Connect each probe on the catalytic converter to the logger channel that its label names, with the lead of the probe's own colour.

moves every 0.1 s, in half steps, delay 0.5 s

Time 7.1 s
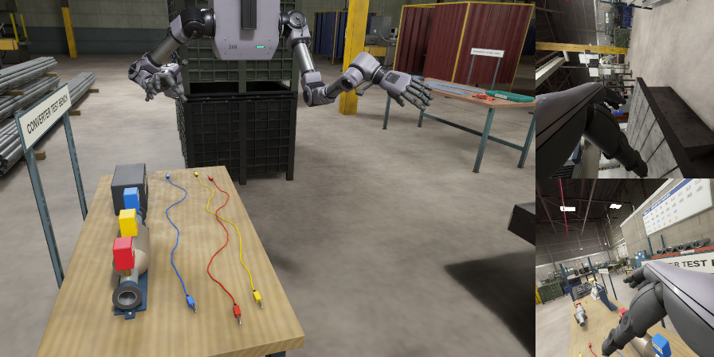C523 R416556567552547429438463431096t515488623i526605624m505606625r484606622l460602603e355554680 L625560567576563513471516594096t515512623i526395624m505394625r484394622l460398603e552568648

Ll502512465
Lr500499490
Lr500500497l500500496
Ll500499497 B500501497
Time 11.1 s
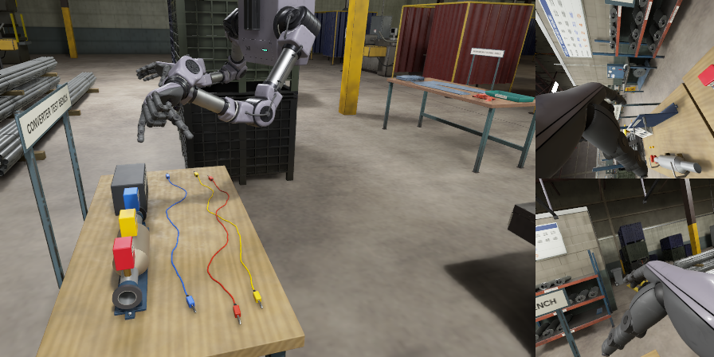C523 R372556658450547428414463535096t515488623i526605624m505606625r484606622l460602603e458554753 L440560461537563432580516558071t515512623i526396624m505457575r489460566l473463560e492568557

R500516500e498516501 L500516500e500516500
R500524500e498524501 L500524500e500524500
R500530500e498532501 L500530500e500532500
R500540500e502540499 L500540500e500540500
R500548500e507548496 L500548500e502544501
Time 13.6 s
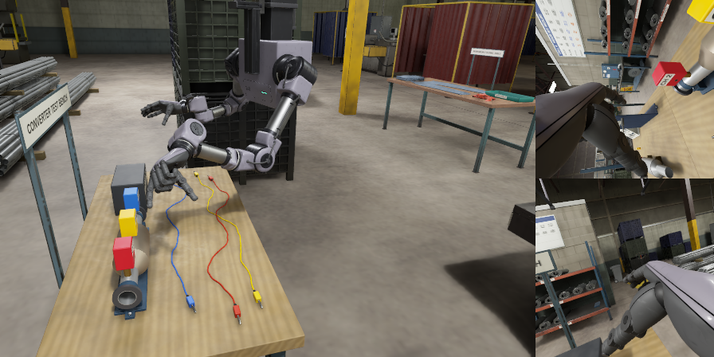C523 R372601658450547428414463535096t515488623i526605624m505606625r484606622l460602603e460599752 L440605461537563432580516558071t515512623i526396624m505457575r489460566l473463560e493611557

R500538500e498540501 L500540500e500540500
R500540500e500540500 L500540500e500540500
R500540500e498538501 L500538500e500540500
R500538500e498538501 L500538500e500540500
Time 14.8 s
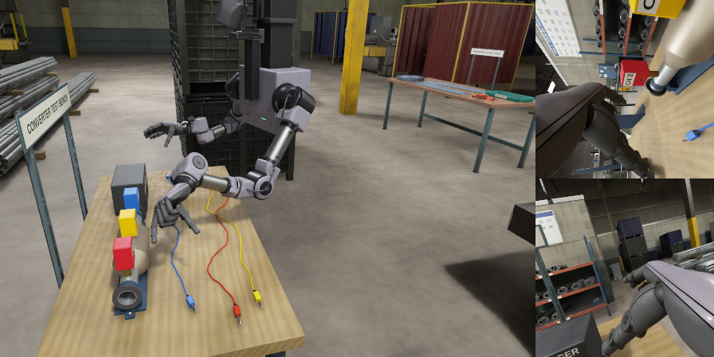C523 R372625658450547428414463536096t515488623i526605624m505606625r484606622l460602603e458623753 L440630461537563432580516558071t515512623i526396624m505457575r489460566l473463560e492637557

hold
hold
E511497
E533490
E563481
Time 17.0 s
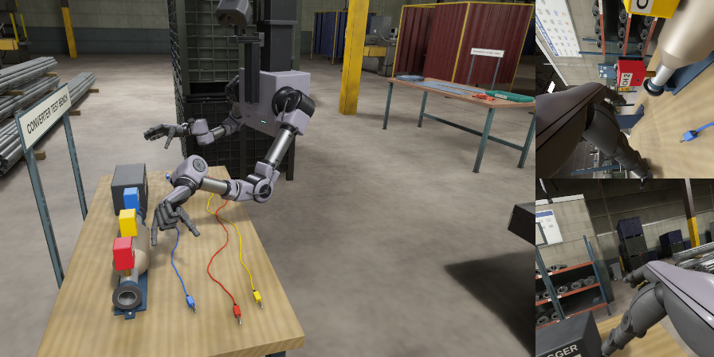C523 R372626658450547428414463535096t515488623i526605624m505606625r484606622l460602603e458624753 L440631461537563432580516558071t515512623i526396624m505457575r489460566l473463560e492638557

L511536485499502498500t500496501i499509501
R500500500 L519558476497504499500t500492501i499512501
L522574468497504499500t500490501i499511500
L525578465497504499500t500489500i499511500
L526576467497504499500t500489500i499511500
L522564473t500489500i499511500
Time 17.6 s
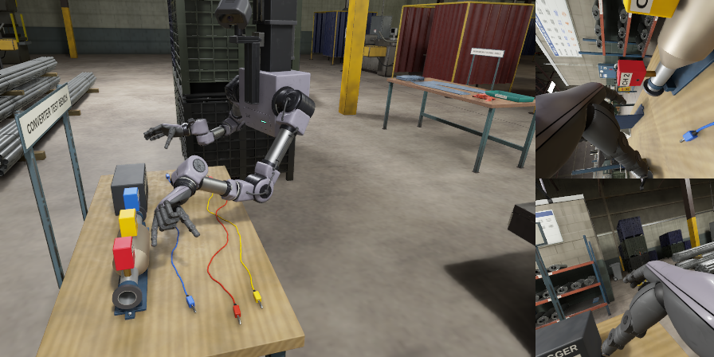C523 R371626658450547428414463535096t515488623i526605624m505606625r484606622l460602603e458624753 L440632460537563432580516558071t515512623i526397625m505457575r489460566l473463560e493638557

L514544482498502501500t500489500i499511500
L505522490498502501500t500489500i499511500
L501508497t500489500i500507500
Lt500491500i500505500
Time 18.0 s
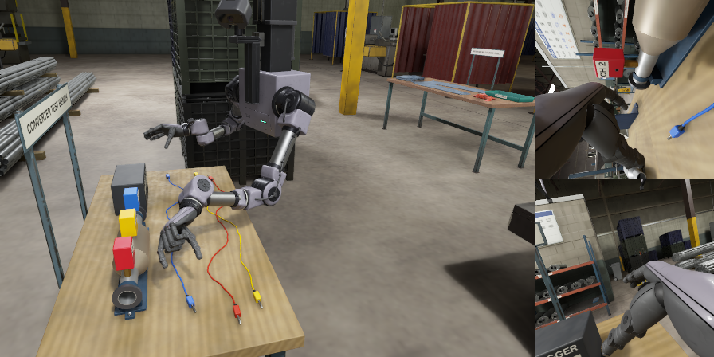C523 R371626658450547428414463535096t515488623i526605624m505606625r484606622l460602603e458624753 L445648453536561430582515556050t515499624i524413626m505457575r489460566l473463560e503642555

Lt500492500i500503500
L500500500t500499500i500506499m500500499
L501520497t500502500i500501500
L504548494t500499500
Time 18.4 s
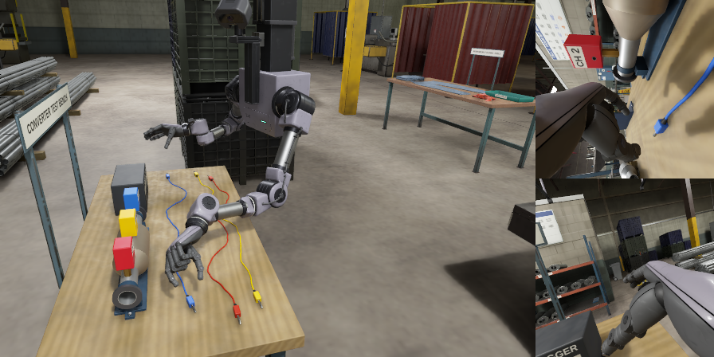C523 R372626658450547428414463535096t515488623i526605624m505606625r484606622l460602603e458624753 L448656449536560429582516555032t515488624i523425626m505457575r489460566l473463560e505642554

L506568493t500497500i500501500
L505570496498500501500t501485497i499513496m500500498r500500498l500500498
L501548497t500499500i500500501m500500501r500501500l500500499
L500522500t499500500i500496501m500500501r500500501l500500501
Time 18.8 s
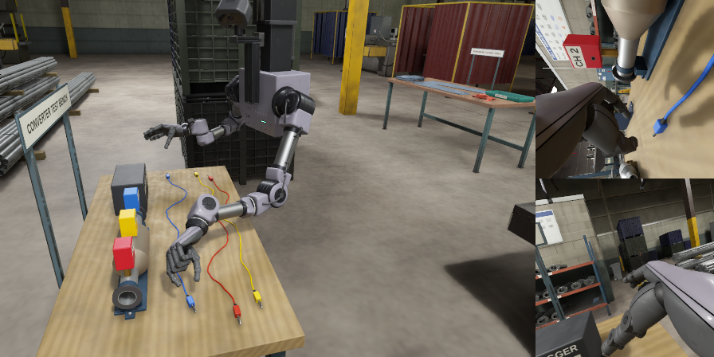C523 R371626658450547428414463535096t515488623i526605624m505606625r484606622l460602603e458624753 L448656449535560429582516554020t515479624i522431625m505457575r489460566l473463560e505642554

Lt499505501r500500501l500500501
hold
Li500501500
Lt500497500i499505500
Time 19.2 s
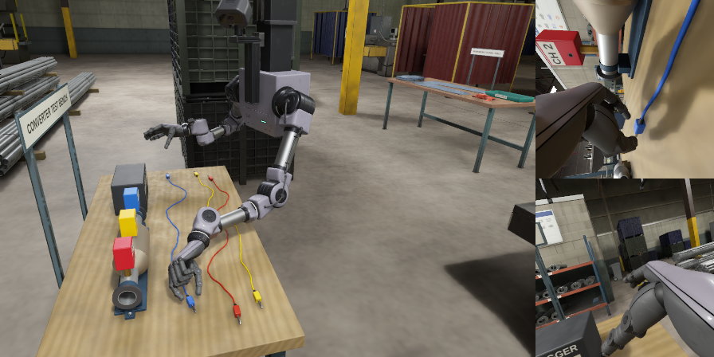C523 R372626658450547428414463536096t515488623i526605624m505606625r484606622l460602603e458624753 L449669448536560428582516555015t515476624i522435625m505457573r489460566l473463559e506643554

Lt500496500
Li499505500
Lt500496500i499505500
Li499505500
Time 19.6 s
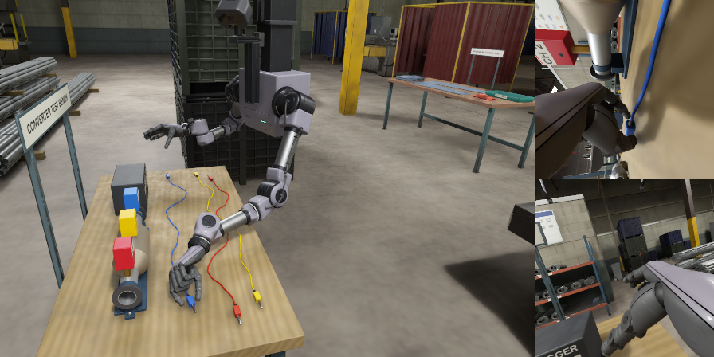C523 R371626658450547428414463535096t515488623i526605624m505606625r484606622l460602603e458624753 L449672448535560428582517554017t515476624i522431626m505457574r489460566l473463560e506643554

Lt500497501i499506500
Lt500497501i499506500
Lt500496500i499506500
Lt501495498i500505498
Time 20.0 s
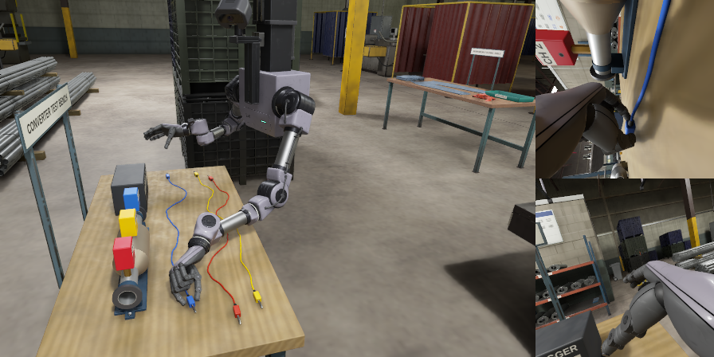C523 R371626658450547428414463535096t515488623i526605624m505606625r484606622l460602603e458624753 L449672448535560428582517554011t515472624i522437626m505457574r489460566l473463560e506643554

Lt501488496i499511495m500500497r500500498l500500498
Lt502482494i498517492r500500497
Lt503481494i499518492m500500497l500500497
L500494500i499518492m500500497r500500497
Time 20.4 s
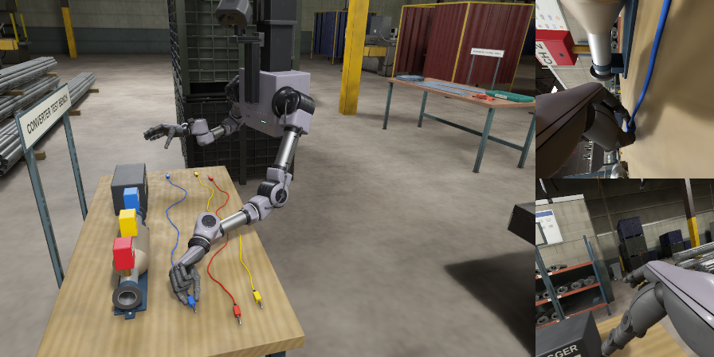C523 R371626658450547428414463535096t515488623i526605624m505606625r484606622l460602603e458624753 L449671448535560428582517554005t515470625i521442627m505457574r489460566l473463560e506643554

L500484500m500500497r500500497l500500498
L500472500m500500497l500500498
L500464500m500500497r500500497l500500498
L499460498
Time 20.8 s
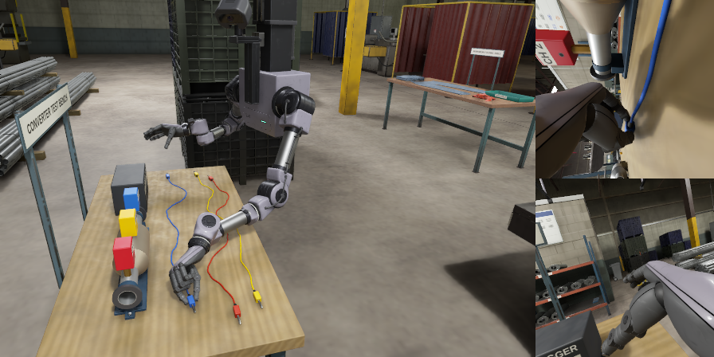C523 R372626658450547428414463535096t515488623i526605624m505606625r484606622l460602603e458624753 L449672448535560428582517554003t513468624i521444625m505457572r489460564l473463557e506643554

L499458498t505482494m500500497r500499497l500499498
L500470500
L500488500m500500497r500499498l500499498
hold
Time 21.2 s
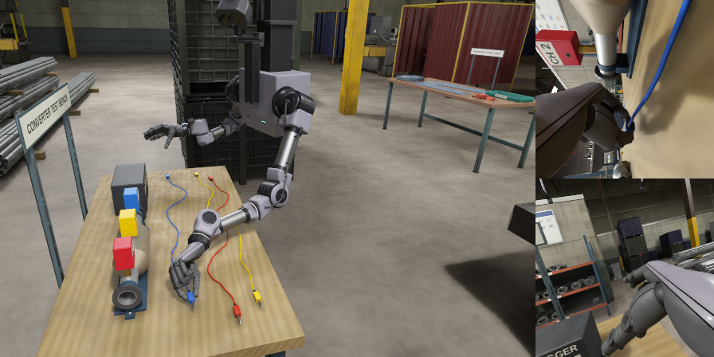C523 R372626658450547428414463535096t515488623i526605624m505606625r484606622l460602603e458624753 L449667448535560428582517554003t513468624i521444625m505457568r489460561l473463555e506643554

L500500500
Lt505482494i498519492m500499499r500499499l500499499
L496496512500506500500
L493490526502512499500
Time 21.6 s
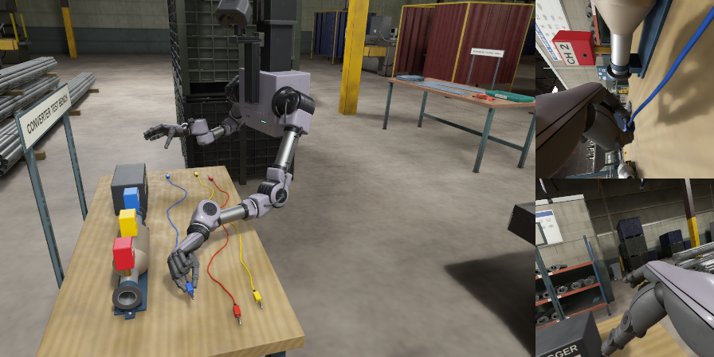C523 R371626658450547428414463535096t515488623i526605624m505606625r484606622l460602603e458624753 L449660448535560428582517554003t513467624i521444626m505457565r488459558l473462553e506642554

L490484547502522499500
L485478561502530499500
L482474571503534501500
L482476571503534501500
L479476570503536501500
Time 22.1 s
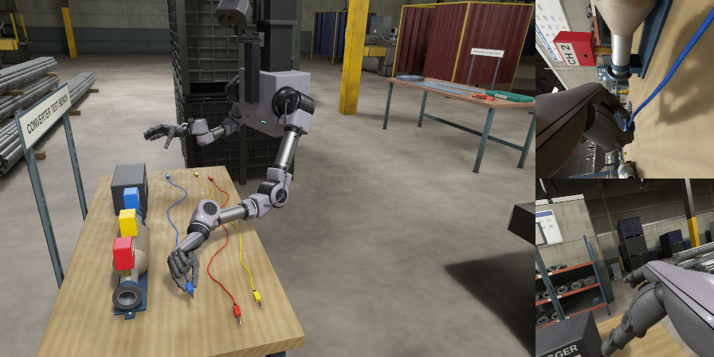C523 R371626658450547428414463535096t515488623i526605624m505606625r484606622l460602603e458624753 L448660450533560427584517552003t513468624i521444626m505456563r488458556l472461551e508644555

L479478570503536501500
L481480569503534501500
L481480569503534501500
L482480571502536499500
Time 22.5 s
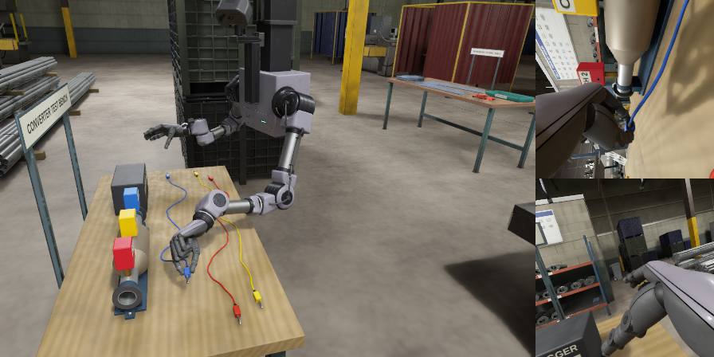C523 R372626659450547428414463535096t515488623i526605624m505606625r484606622l460602603e458624753 L444655463517561423593516533003t513468624i521444626m505456563r488458556l472461551e515649562

L482482571502536499500
L479486570503536501500
L479486570504536500500t506482494m500499500r500499500l500499499
L479486570504536500500
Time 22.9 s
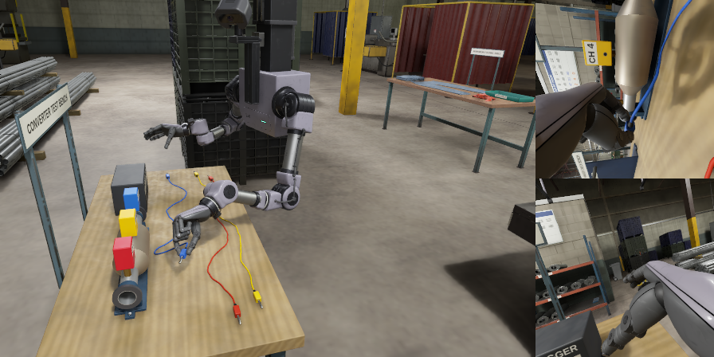C523 R371626658450547428414463535096t515488623i526605624m505606625r484606622l460602603e458624753 L439650478496562422598516508003t513468624i521444626m505456563r488458556l472461551e520652568

L480488565504536500500
L480490565504536500500
L481492567503536501500
L481492567503536501500
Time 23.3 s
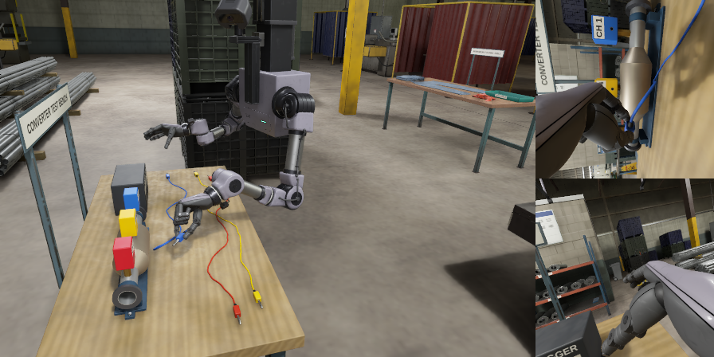C523 R372626658450547428414463535096t515488623i526605624m505606625r484606622l460602603e458624753 L434646494475562426597516482003t513468624i521444626m505456563r488458556l472461551e523653572

L481492567504536500500
L478494566504536499500
L478494566504536499500
L479494568504536500500
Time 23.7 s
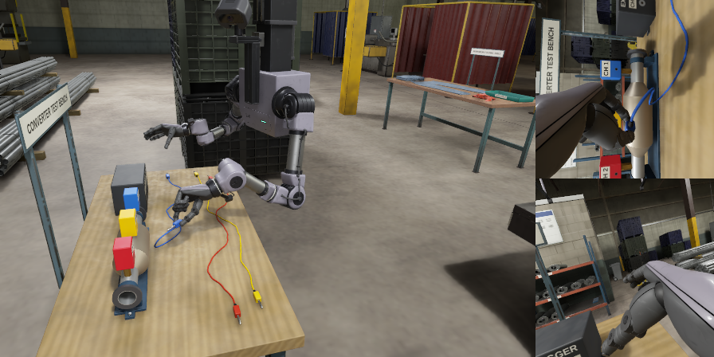C523 R372626658450547428414463536096t515488623i526605624m505606625r484606622l460602603e458624753 L429643509457564436589517457004t515468624i521444626m505455563r488457556l472460551e524653573

L478496566503536501500
L477496564503536501500
L477496564504536500500
L481498556504530499500
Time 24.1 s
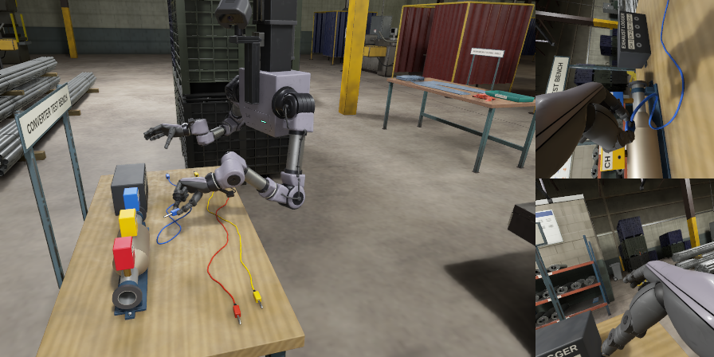C523 R372626658450547428414463536096t515488623i526605624m505606625r484606622l460602603e458624753 L425642522444564448577518438004t515468624i521444626m505455563r488457556l472460550e523654574

L484498542502524499500
L492498524502514499500
hold
L500500500
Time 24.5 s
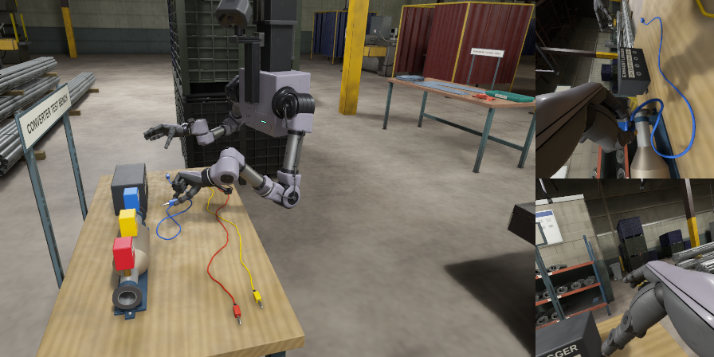C523 R371626658450547428414463536096t515488623i526605624m505606625r484606622l460602603e458624753 L419640539430564468555519419004t515468624i521444626m505455563r488457556l472460550e517654577

hold
hold
L494500489500502500500
L487500477
